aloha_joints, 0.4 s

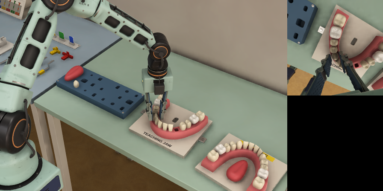R joints -18 48 -45 98 42 52 92, 532 -123 74, 0 0 -100, 69 -72 0, 27. Torso joints 404. Base. Camera -326 -671 1002, 63 44 -64, 58 -81 1
[-0.316, 0.841, -0.784, 1.716, 0.735, 0.900, 1.601, 0.20, 0.404, 0.000, 0.000, 0.000]

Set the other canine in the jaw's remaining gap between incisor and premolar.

[-0.432, 0.772, -0.828, 1.748, 0.694, 0.933, 1.612, 0.20, 0.404, 0.000, 0.000, 0.000]
